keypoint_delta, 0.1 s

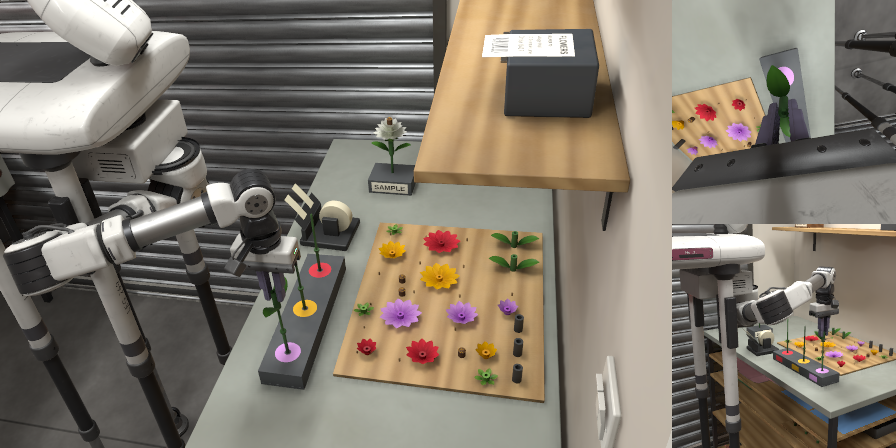R -196 794 871, 0 100 0, -97 0 24, 14. Base. Camera 997, -6 60 80, 99 10 0

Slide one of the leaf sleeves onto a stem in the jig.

R500533500496500501504500499 B500500500
